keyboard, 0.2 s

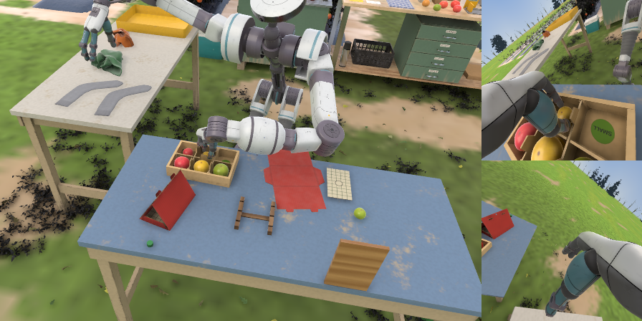R -521 655 1397, 0 100 0, -38 0 -92, 119, tips 21 -14 152, 30 130 154, 6 130 155. L -85 1022 1224, -2 100 5, 53 5 -84, 19, tips 21 -30 153, 23 -84 155, 9 -55 82. Base. Camera 1074, 4 65 75, 100 -6 0

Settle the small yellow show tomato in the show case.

L> thumb 0 1 0
